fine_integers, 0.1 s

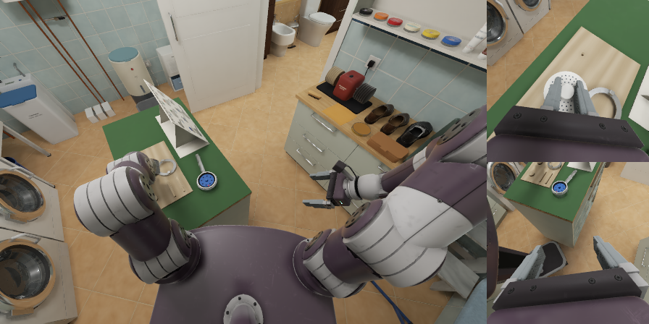R 291 -213 292, 27 63 -73, 94 -34 5, 94. L 427 528 90, 29 60 -74, 90 -44 0, 27. Base. Camera 12 5 866, 55 3 -83, 6 -100 0
29114,-21287,29175,-21265,-15225,-8769,9400,42741,52774,9031,-22259,-13928,-8508,2671,0,0,0

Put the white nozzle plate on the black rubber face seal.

29068,-21330,29170,-21261,-15210,-8778,9400,42956,47641,9354,-22953,-13388,-8360,1653,9,-11,0
